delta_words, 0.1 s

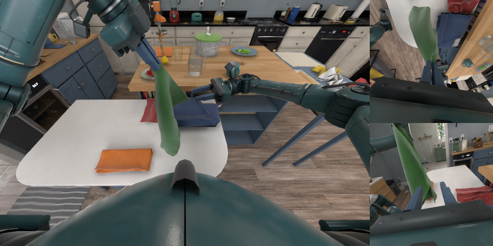R 50 307 426, -98 13 -16, -16 0 99, 44. L -79 145 337, 41 89 21, 12 -29 95, 5. Base. Head 0 49. Camera 1402, 0 75 66, 100 0 0

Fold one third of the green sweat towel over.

R left 27 down 2 away 1 ccw 2 L right 0 tipaway 0 close 5 B500500500
